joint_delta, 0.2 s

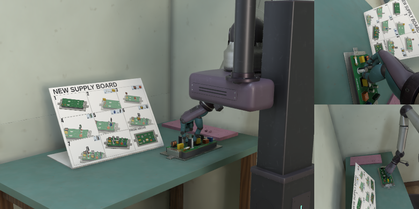R joints 55 69 22 125 -50 -23 -57, 371 -52 61, 16 -12 -98, 59 81 0, 6, tips 13 32 124, 16 61 125, 7 45 63, -10 43 56, -22 42 51. Torso joints 865. Base. Camera -822 1010 513, 78 -59 -20, -60 -80 0

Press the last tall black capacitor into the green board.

R505491506504496508506494t508539481i506464479m500499501r500500500l500500500 B500500500
